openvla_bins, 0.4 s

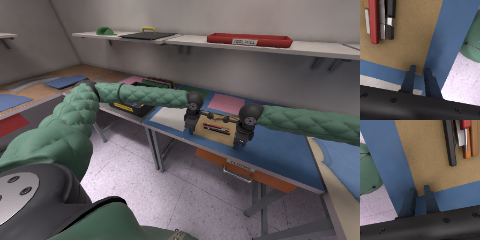R 282 128 610, 3 72 70, 44 -64 64, 19. L 69 64 685, 3 71 70, -43 64 -64, 20. Base. Camera 1270, 0 -76 -65

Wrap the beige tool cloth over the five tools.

130 126 130 128 128 128 20 129 126 130 129 128 128 21 128 128 128
